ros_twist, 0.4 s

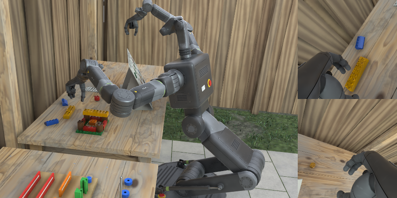R 602 -260 352, 0 0 -100, 100 0 0, 44, tips 15 17 124, 24 76 125, 6 76 126, -10 40 66, -22 40 59. L 523 400 111, 0 0 -100, -100 10 0, 56, tips 15 -11 124, 24 -82 125, 6 -82 125, -10 -40 66, -21 -39 60. Base. Camera -454 1518 724, 41 -83 -38, -88 -47 6

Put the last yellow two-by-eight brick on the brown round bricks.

right_twist: {linear: {x: 0.000, y: -0.001, z: 0.000}, angular: {x: 0.00, y: 0.00, z: 0.00}}
right_gripper: {position: 0.044}
right_thumb: {thumb_x: 0.000, thumb_y: 0.000, thumb_z: 0.000}
right_index: {index_x: 0.000, index_y: 0.000, index_z: 0.000}
right_middle: {middle_x: 0.000, middle_y: 0.000, middle_z: 0.000}
right_ring: {ring_x: 0.000, ring_y: 0.000, ring_z: 0.000}
right_little: {little_x: 0.000, little_y: 0.000, little_z: 0.000}
left_twist: {linear: {x: 0.077, y: 0.000, z: -0.029}, angular: {x: 0.01, y: 0.01, z: 0.72}}
left_gripper: {position: 0.056}
left_thumb: {thumb_x: 0.000, thumb_y: 0.000, thumb_z: 0.000}
left_index: {index_x: 0.000, index_y: 0.000, index_z: 0.000}
left_middle: {middle_x: 0.000, middle_y: 0.000, middle_z: 0.000}
left_ring: {ring_x: 0.000, ring_y: 0.000, ring_z: 0.000}
left_little: {little_x: 0.000, little_y: 0.000, little_z: 0.000}
cmd_vel: {linear: {x: 0.000, y: 0.000}, angular: {z: 0.000}}
